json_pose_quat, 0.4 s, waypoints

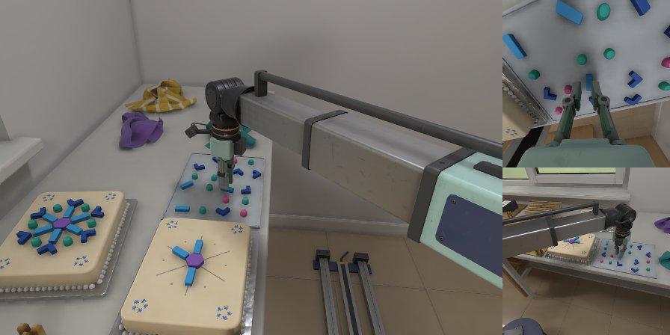R 843 63 42, 0 0 -100, 64 -76 0, 17. Base. Camera 208 379 538, 72 -44 -54, -51 -86 3
{"arm": {"position": [0.843, 0.063, 0.042], "rotation": [0.001, -0.939, -0.343, -0.003], "gripper": 0.017}, "base": [0.000, 0.000, 0.000]}

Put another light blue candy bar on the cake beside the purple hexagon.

{"arm": {"position": [0.845, 0.057, 0.038], "rotation": [0.003, -0.941, -0.339, 0.001]}}
